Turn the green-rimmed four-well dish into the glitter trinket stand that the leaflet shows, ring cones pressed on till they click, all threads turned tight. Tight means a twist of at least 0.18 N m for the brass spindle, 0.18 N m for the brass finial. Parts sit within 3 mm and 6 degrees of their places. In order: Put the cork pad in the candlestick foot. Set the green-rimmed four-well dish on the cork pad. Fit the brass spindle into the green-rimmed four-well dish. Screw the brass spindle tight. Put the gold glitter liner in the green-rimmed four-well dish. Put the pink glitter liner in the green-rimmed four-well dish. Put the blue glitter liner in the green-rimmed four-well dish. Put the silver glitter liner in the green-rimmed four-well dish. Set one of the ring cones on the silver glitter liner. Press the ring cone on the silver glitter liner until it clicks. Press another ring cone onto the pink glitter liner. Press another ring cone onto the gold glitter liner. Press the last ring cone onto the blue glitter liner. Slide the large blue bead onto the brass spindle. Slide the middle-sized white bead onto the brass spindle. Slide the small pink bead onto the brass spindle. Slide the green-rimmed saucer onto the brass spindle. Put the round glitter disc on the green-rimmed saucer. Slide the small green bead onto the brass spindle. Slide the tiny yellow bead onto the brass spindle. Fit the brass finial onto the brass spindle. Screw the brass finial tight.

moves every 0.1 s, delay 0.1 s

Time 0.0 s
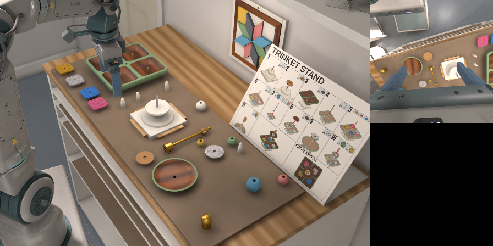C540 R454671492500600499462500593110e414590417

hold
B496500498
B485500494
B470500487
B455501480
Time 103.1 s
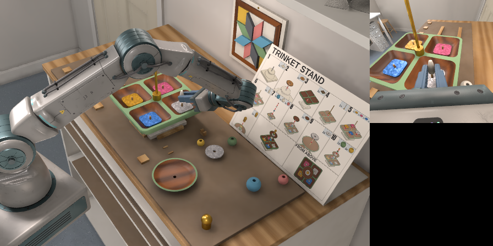C540 R500716535427543554560500580014e474641480

hold
hold
R500500499
R501501499500500501500
R501504499
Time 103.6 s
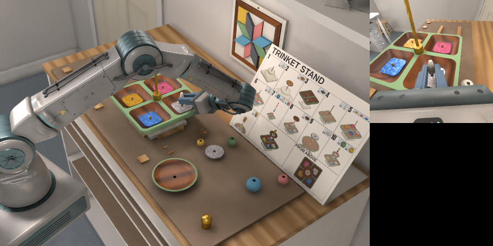C540 R500717534427542554560500580014e474642480

R500507500
R500509500
R500509500
R500506500
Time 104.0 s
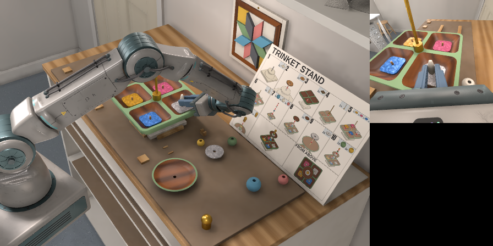C540 R500719534427542554560501580014e475643480

hold
hold
R500501500500500500510
hold
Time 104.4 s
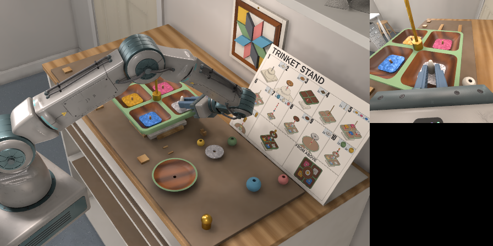C540 R500721534427541554560500580014e476644480

hold
R500500500
R500495500
R500487500
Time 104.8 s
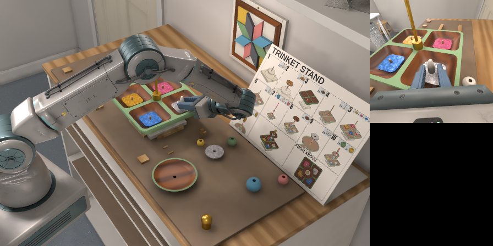C540 R500721534427541554560501580024e476644480

R500482500498500497500
R501484499495500492500
R502487499490500486500
R503489497486500482500
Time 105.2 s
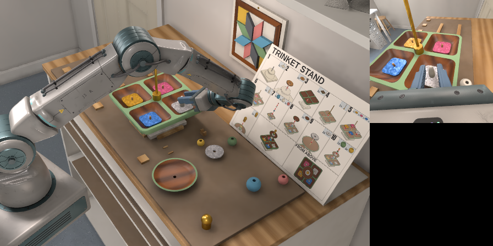C540 R501714534432552551560500580024e471636481

R505489497484499478500
R506489497483499476500
R504490499483500476476
R500491502483500476500
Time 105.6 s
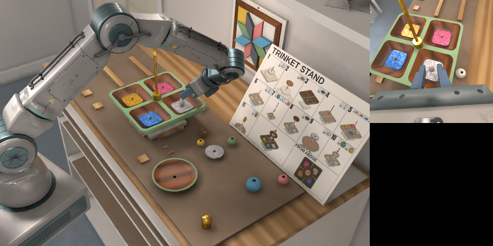C540 R502710533452580536560500580010e457622486

R496494504483500476500
R493495505482500476500
R492499502483500477500
R494503499485499478500
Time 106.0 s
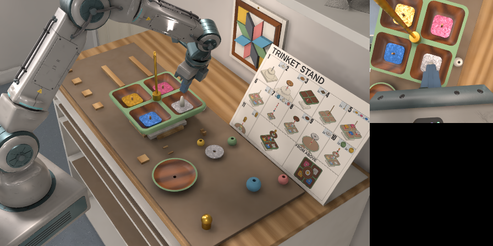C540 R501708534477596517560500580000e445614491

R497507497488499482500
R500507497491500487500
R501506498494500493500
hold
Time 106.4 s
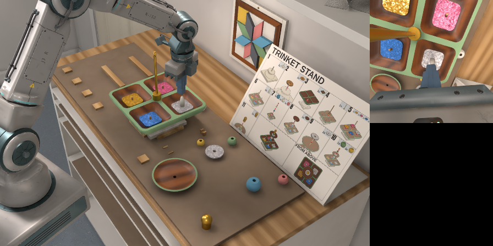C540 R500710534499600501559500581000e433610496

R500501499
hold
hold
R500504500
R500508499
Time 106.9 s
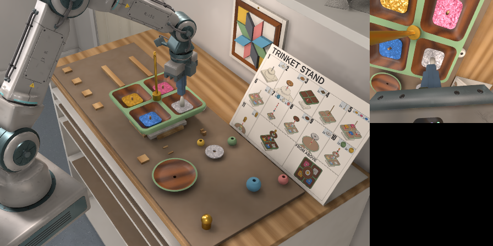C540 R500711533500600500559500581000e432610497

R500510499
R500509500
R500508500
R499510500
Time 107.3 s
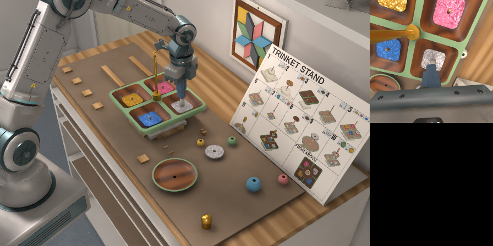C540 R500714533500600500559500581000e433611497

R500512500
R500514500
hold
hold
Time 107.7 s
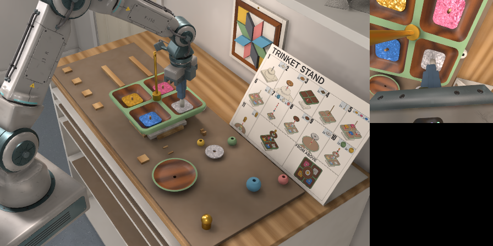C540 R500714533501600501559499581000e433611497

R500507500
R500502499
R500500499
R500499499
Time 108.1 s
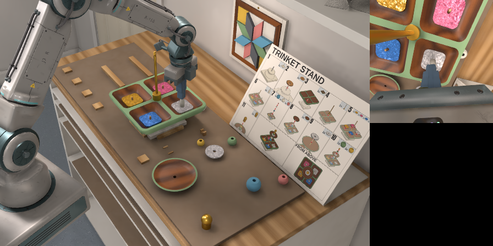C540 R500714533500600500559500581000e433611497

R500492499
R501484501
R502477508
R503477517
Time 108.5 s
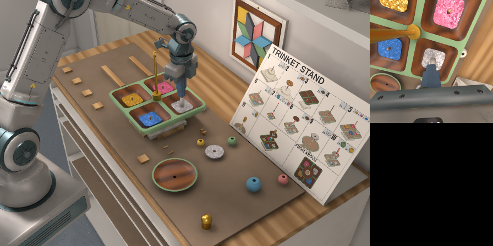C540 R500710533500600500559500581000e432610496

R503477531499501499500
R501478543499503498500
R496484552498504497500
R492492555497505496500
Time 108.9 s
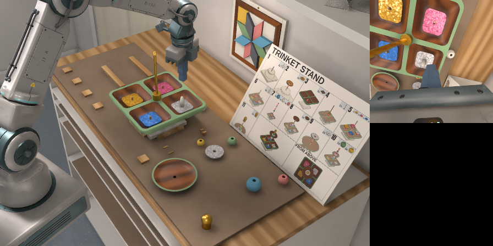C540 R501702544501600499561500580000e431612500

R487502555497505496500
R483510554497506496532
R479518550497506496500
R477524546497506496500
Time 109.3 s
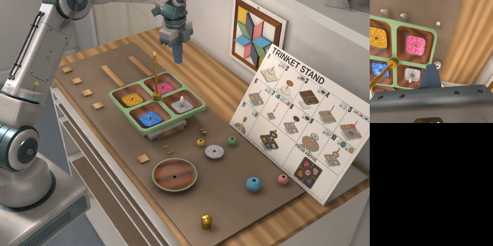C540 R497701566506600494566500575012e429621513

R474530541497505496500
R474533536497505497500
R477533528498504497500
R484531518498504498500
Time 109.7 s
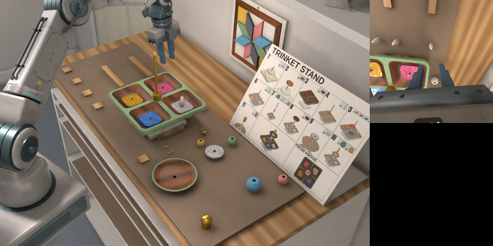C540 R487712583510599489572500570032e425633525

R495527504498503498500
R505525494498503498500
R509521491499503498500
R507518493499502499500
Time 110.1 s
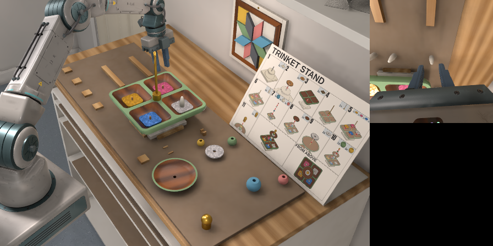C540 R484724586513598485575500566032e423640530

R503511497
hold
hold
hold
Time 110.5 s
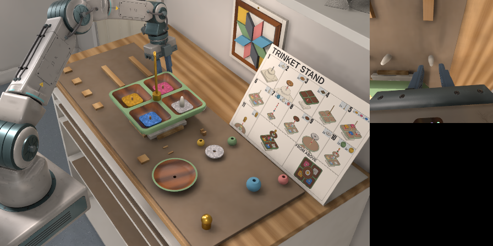C540 R486729585513598484576500565032e424643531

hold
R502507498
R503514496
R503518496
R503515497
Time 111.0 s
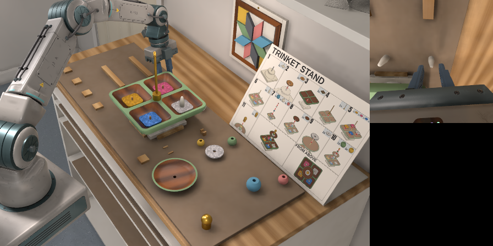C540 R487732584513598484576500565032e425643531

R502511498
R502509498
hold
hold
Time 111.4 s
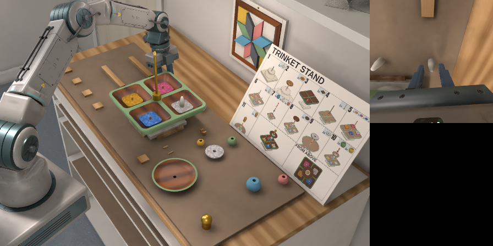C540 R487737583513598484576500565032e425645532

hold
R500500500500500500468
hold
hold
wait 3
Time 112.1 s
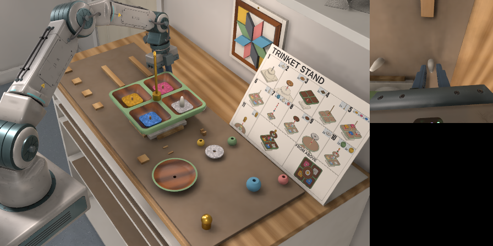C540 R487737583513598484576500565011e426646532

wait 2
R499495500
R498487501
R494476505500498499500
R487466509500493500500
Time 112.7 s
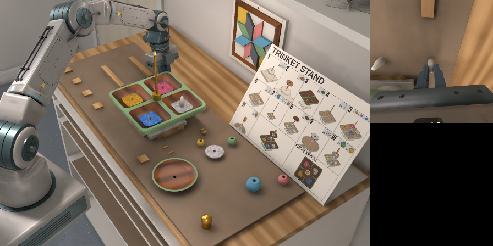C540 R487735583513598484576500565011e425645531

R480458507500487500500
R477452499500483500500
R481452483500482500500
R487457468500482500500
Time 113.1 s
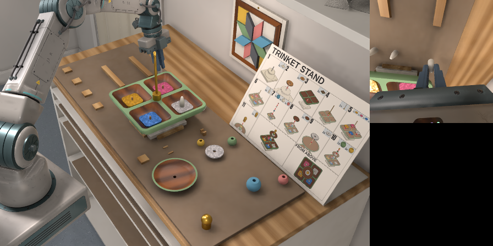C540 R481720585516598486565500576011e419634528

R499469456500482500500
R510482449499482500500
R518496452499483500500
R520508462499485500500
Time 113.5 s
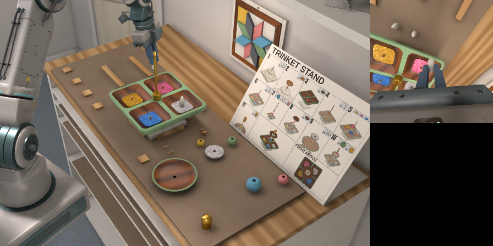C540 R479706570519598491544499590011e414616513

R516516477500490500500
R509519490500495500500
R502515498500498500500
R500508500
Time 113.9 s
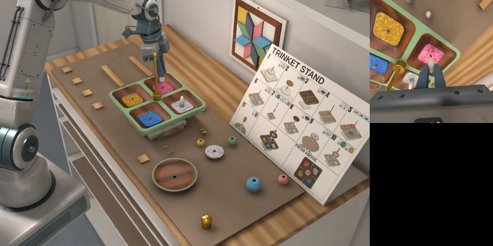C540 R485711559520598494530500595011e418612508

hold
R500500500
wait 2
R501501500
R501503500
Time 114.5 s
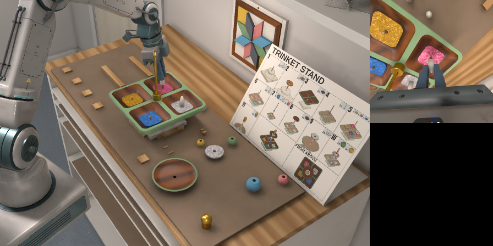C540 R484713559520598494530500596011e418613508

R501506500
R500508500
R500509500
R500509500
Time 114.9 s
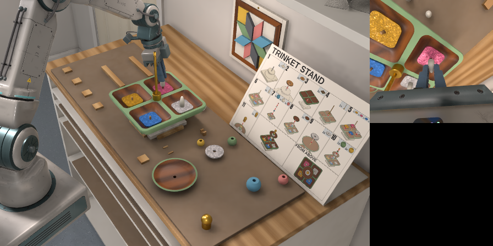C540 R485715559520598494530500596011e418614509

R500509500
R500509500
R500512500
R500515500
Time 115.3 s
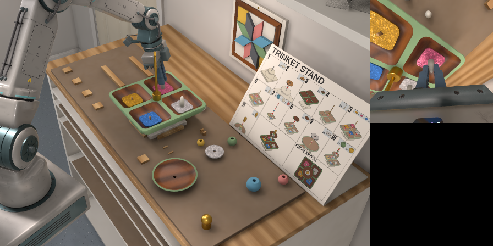C540 R485718559521598494530500596011e419615510

R500515500
hold
hold
R500508500
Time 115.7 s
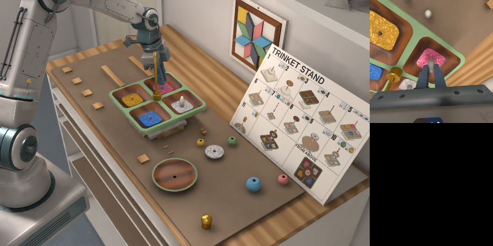C540 R485718559521598494530499596011e419615511

R500502499499500501513
R500500499
hold
hold
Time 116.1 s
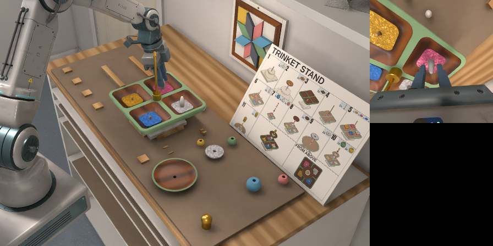C540 R485718559521598493530500596024e419615510

R500498500
R500491501
R499483501
R494477505500504500500
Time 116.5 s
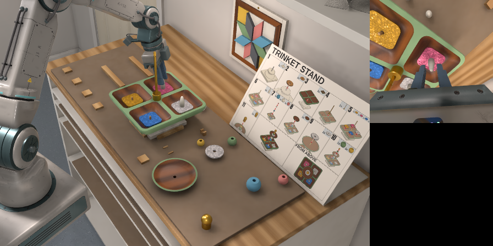C540 R485716559521598494530500596024e419614510

R486477512500508500500
R475483522500512500500
R466493528500514501508
R461507530500516501500
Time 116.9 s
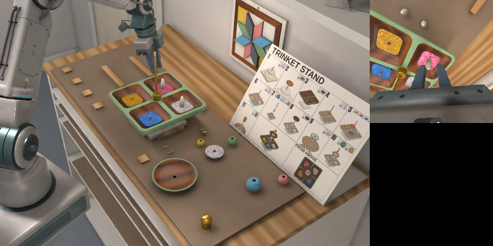C540 R476708566519598491543500590024e413614511

R460518527500516500500
R464529517500516500500
R472534507500514500500
R483534493500513501500
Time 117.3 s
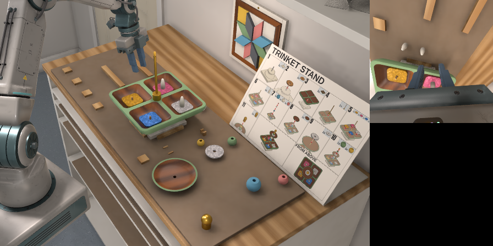C540 R463716574517598487560500580032e407618517

R492531484500511501500
R499523482500508500500
R502517487500505500500
R502509494
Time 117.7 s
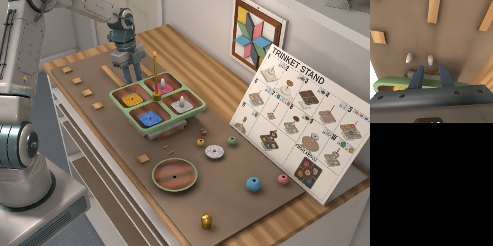C540 R460727569515598485570500571032e405621521

hold
hold
hold
R501507499
R503514498
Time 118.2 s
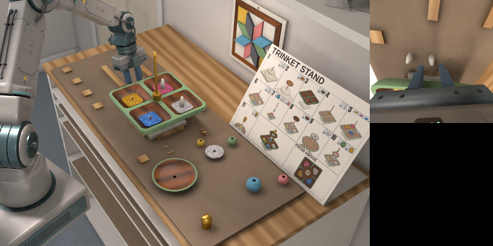C540 R461729568514598485571501571032e406622521

R504518497
R503515498
R501512498
R501508499
